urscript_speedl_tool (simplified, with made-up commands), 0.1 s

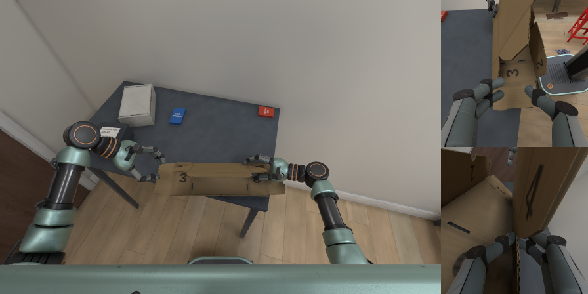R 100 627 353, -92 24 29, 1 -75 66, 0, tips 0 -5 143, 12 11 145, -12 7 145. L -211 568 311, 62 79 3, -14 14 -98, 33, tips 0 26 146, 12 -25 146, -12 -25 146. Base. Head 0 55. Camera 1445, 0 82 57, 100 0 0

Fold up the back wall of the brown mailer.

right: speedl(in_tool([-0.010, 0.037, 0.005, 0.15, 0.01, 0.39]), a=5)
right: rq_move(255)
right: set_thumb([0.000, 0.000, 0.000])
right: set_index([0.000, 0.000, 0.000])
right: set_middle([0.000, 0.000, 0.000])
left: speedl(in_tool([0.000, 0.000, 0.000, 0.00, 0.00, 0.00]), a=5)
left: rq_move(187)
left: set_thumb([0.000, 0.000, 0.000])
left: set_index([0.000, 0.000, 0.000])
left: set_middle([0.000, 0.000, 0.000])
set_base([0.000, 0.000, 0.00])
set_head([0.00, 0.00])
